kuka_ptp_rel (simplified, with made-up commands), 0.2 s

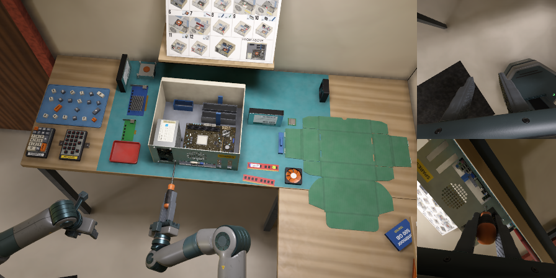R joints 105 -1 -126 113 -164 104 86, 697 46 893, 100 -3 -4, -1 71 -71, 29. L joints 112 57 -85 114 -69 106 -126, 500 318 961, 0 0 -100, -12 -99 0, 50. Torso joints 505. Base. Camera 206 -177 2401, 45 6 -89, 11 -99 -1

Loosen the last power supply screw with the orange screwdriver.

R: PTP_REL {A1 -0.79, A2 1.42, A3 1.25, A4 -0.48, A5 -1.28, A6 -1.87, A7 26.44}
R: GRIP(20.2)
